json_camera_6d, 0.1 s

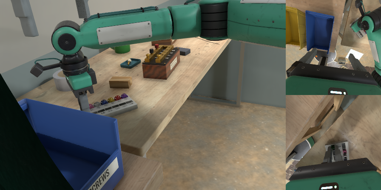R -159 45 727, 10 88 47, -44 -39 81, 11. L -135 -124 424, 10 88 46, 47 -45 76, 110. Camera 389, -10 -88 -46
{"right": {"position": [-0.159, 0.045, 0.727], "rotation": [-0.894, 0.284, -0.347, -0.438, -0.387, 0.812], "gripper": 0.011}, "left": {"position": [-0.135, -0.124, 0.424], "rotation": [-0.875, -0.143, 0.462, 0.474, -0.447, 0.759], "gripper": 0.110}}

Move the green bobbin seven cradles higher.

{"right": {"position": [-0.159, 0.045, 0.727], "rotation": [-0.894, 0.284, -0.347, -0.438, -0.387, 0.811], "gripper": 0.009}, "left": {"position": [-0.135, -0.124, 0.425], "rotation": [-0.875, -0.144, 0.462, 0.474, -0.448, 0.758], "gripper": 0.110}}
